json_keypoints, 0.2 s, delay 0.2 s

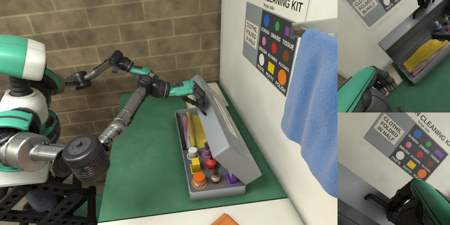R 708 -157 235, 55 -10 -83, 82 -15 56, 0, tips 15 37 124, 21 51 125, 4 52 125, -13 53 121, -28 50 109. L 574 183 160, 22 -12 -97, -90 36 -25, 37, tips 15 -21 125, 21 -73 125, 4 -73 125, -12 -73 121, -28 -76 109. Base. Camera 432 -885 707, 17 82 -55, 96 -27 -10
{"right": {"points": [642.5, -145.3, 334.9, 699.9, -155.9, 229.6, 716.3, -158.8, 240.7], "thumb": [14.9, 36.7, 124.2], "index": [20.8, 51.4, 124.5], "middle": [4.2, 51.9, 124.9], "ring": [-12.9, 52.6, 121.4], "little": [-27.6, 50.5, 109.2]}, "left": {"points": [548.1, 197.1, 276.2, 548.5, 193.1, 152.9, 600.0, 172.4, 167.1], "thumb": [15.0, -20.5, 124.7], "index": [20.8, -72.8, 125.4], "middle": [4.2, -72.9, 125.1], "ring": [-12.1, -73.4, 121.5], "little": [-27.7, -75.8, 109.1]}, "base": [0.0, 0.0, 0.000]}

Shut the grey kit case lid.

{"right": {"points": [614.3, -140.4, 317.7, 671.6, -150.2, 212.3, 688.0, -153.4, 223.3], "thumb": [15.9, 51.4, 118.8], "index": [20.7, 48.4, 123.5], "middle": [4.2, 51.2, 124.6], "ring": [-11.9, 47.2, 119.3], "little": [-26.8, 48.3, 108.5]}, "left": {"points": [547.4, 196.8, 276.7, 547.8, 192.9, 153.3, 599.5, 172.1, 167.6], "middle": [4.1, -73.6, 124.4], "little": [-27.6, -75.8, 109.0]}}
